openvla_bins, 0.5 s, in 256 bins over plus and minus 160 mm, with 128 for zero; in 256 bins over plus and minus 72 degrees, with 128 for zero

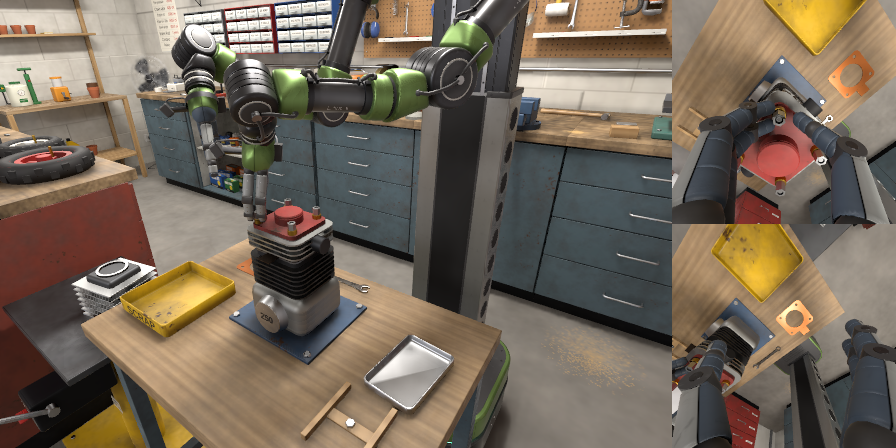R -273 -141 859, 4 90 44, -28 -41 87, 126, tips 0 -75 146, 12 74 147, -12 74 147. L -149 -27 744, -9 89 44, 0 -44 90, 19, tips 0 19 146, 12 -18 146, -12 -17 147. Base. Camera 549, -4 -90 -44

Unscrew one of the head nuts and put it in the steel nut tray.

128 128 128 128 128 128 255 128 128 128 128 128 128 128 128 128 129 128 127 129 150 141 21 128 124 128 128 131 128 128 132 128 128 128 128
